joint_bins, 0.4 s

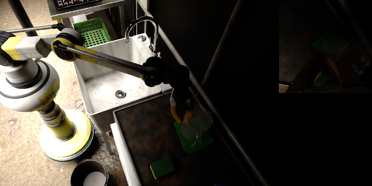R joints -8 72 98 -11 75 93, 895 71 508, 28 -15 -95, 95 14 26, 1. Torso joints 243. Camera 866 -381 1342, -22 51 -83, 92 40 0

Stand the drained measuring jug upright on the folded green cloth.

128 129 128 128 128 128 0 128
